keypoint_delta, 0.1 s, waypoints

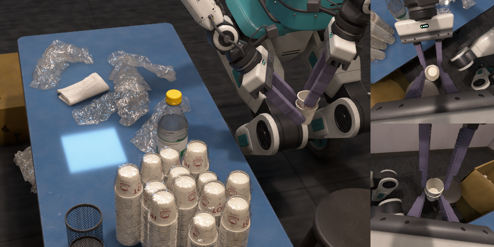R 298 811 1105, 73 67 -12, -16 0 -99, 43. L 316 757 1101, -26 97 4, 15 0 99, 46. Camera 1387, 3 61 79, 100 -4 0

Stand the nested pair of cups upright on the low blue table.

R499501501 L501514500499499496501499505
